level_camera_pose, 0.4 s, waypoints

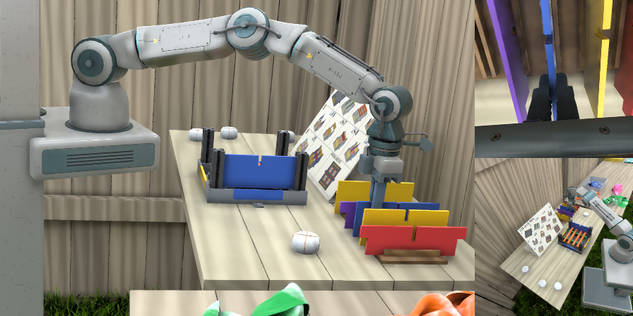R 330 469 1332, 0 100 1, 16 1 -99, 5. Base. Camera 544, 2 28 96, 100 -8 0
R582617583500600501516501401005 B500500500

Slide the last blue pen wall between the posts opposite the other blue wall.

R582605583499600501516501401000
